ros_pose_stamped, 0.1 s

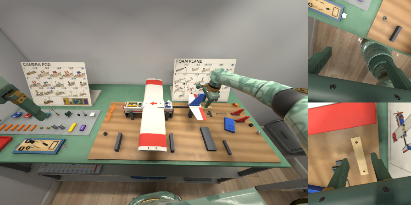R 576 -416 60, 1 1 -100, 100 -8 1, 45. L 365 341 330, 0 0 -100, 0 -100 0, 110. Base. Head -8 46. Camera 150 -11 564, 69 -10 -72, -14 -99 0
right_pose: {position: {x: 0.5756, y: -0.4162, z: 0.0604}, orientation: {x: 0.736, y: 0.677, z: 0.007, w: 0.002}}
right_gripper: {position: 0.0454}
left_pose: {position: {x: 0.3651, y: 0.3415, z: 0.3297}, orientation: {x: 1.000, y: 0.002, z: 0.000, w: 0.002}}
left_gripper: {position: 0.1100}
base: {forward: 0.0000, left: 0.0000, turn_left: 0.000}
head: {pan: -0.138, tilt: 0.805}

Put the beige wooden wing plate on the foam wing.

right_pose: {position: {x: 0.5757, y: -0.4186, z: 0.0589}, orientation: {x: 0.736, y: 0.677, z: 0.007, w: 0.002}}
right_gripper: {position: 0.0324}
left_pose: {position: {x: 0.3652, y: 0.3416, z: 0.3297}, orientation: {x: 1.000, y: 0.002, z: 0.000, w: 0.002}}
